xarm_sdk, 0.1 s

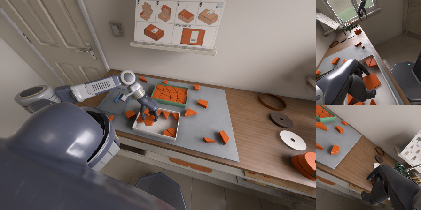R 383 -378 172, 0 0 -100, 98 18 0, 21, tips 15 21 124, 15 72 126, 6 44 74, -10 40 66, -22 39 59. L 331 239 99, -24 -9 -97, -34 94 -1, 29, tips 15 -15 125, 15 -72 125, 7 -45 63, -11 -43 56, -22 -42 51. Base. Head 32 50. Camera 97 41 578, 54 34 -77, 53 -85 0
right.set_servo_cartesian([382.7, -377.9, 171.7, -179.9, 0.0, 100.1])
right.set_gripper_position(190)
right.move_thumb(15.2, 21.4, 124.1)
right.move_index(15.5, 72.2, 125.7)
right.move_middle(6.1, 43.6, 74.3)
right.move_ring(-9.7, 40.0, 66.1)
right.move_little(-21.6, 38.9, 59.3)
left.set_servo_cartesian([331.2, 239.0, 99.5, -179.6, -14.8, -160.1])
left.set_gripper_position(255)
left.move_thumb(14.5, -14.6, 124.5)
left.move_index(15.0, -71.8, 125.3)
left.move_middle(6.7, -45.2, 62.8)
left.move_ring(-10.5, -43.4, 55.6)
left.move_little(-22.0, -42.2, 50.8)
base.move(0.0, 0.0, 0.0)
head.move(32.3, 50.0)

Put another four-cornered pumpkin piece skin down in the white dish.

right.set_servo_cartesian([382.7, -378.0, 171.5, -179.9, -0.1, 100.1])
right.set_gripper_position(185)
right.move_thumb(15.3, 21.3, 124.1)
right.move_index(15.4, 72.8, 124.9)
right.move_middle(6.0, 43.1, 74.4)
right.move_ring(-9.8, 40.0, 65.9)
right.move_little(-21.3, 39.0, 58.9)
left.set_servo_cartesian([308.7, 259.3, 97.1, -180.1, -15.0, -166.5])
left.set_gripper_position(123)
left.move_thumb(15.1, -26.4, 123.3)
left.move_index(16.3, -60.1, 123.1)
left.move_middle(6.7, -45.2, 62.7)
left.move_ring(-10.8, -43.7, 55.3)
left.move_little(-21.3, -41.3, 51.5)
head.move(32.4, 50.0)
